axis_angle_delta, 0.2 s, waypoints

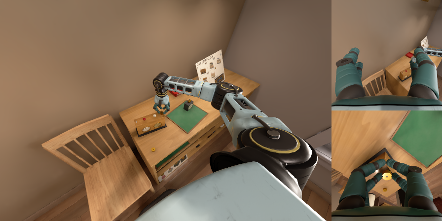R 534 -291 130, 0 0 -100, -69 -72 0, 1, tips 19 -10 129, 19 7 128, -19 18 131, -19 -17 131. L 435 197 561, 79 -60 -14, -61 -79 -1, 112, tips 19 66 131, 19 -66 131, -19 -66 131, -19 66 131. Base. Head -33 48. Camera 119 -43 672, 55 -37 -75, -55 -83 0

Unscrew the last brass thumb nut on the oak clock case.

right position: 0.5 1.0 0.1; rotation: 0.01 0.00 1.00 36.0; gripper: 0.1; thumb: 0.0 0.1 0.0; index: 0.0 -0.1 0.0; middle: 0.0 -1.1 -0.4; ring: 0.0 1.1 -0.3
left position: 0.0 0.0 0.0
base: 0.0 0.0 0.0
